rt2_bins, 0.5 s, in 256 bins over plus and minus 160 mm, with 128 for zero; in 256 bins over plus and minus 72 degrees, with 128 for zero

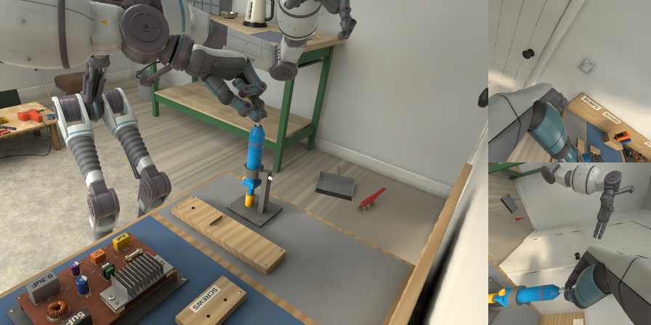R 755 48 238, 70 28 -65, -15 96 25, 0, tips 20 50 153, 25 69 156, 9 55 79. L 666 300 402, 36 -84 -40, -83 -48 27, 119, tips 21 14 152, 30 -130 154, 6 -130 154. Camera 1217 -395 488, -64 58 -50, 64 77 8

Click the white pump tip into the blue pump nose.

0 128 127 121 132 129 128 255 128 127 128 128 128 128 128 128 128 128 128 128 128 128 128 0 128 128 128 128 128 128 128 128 128
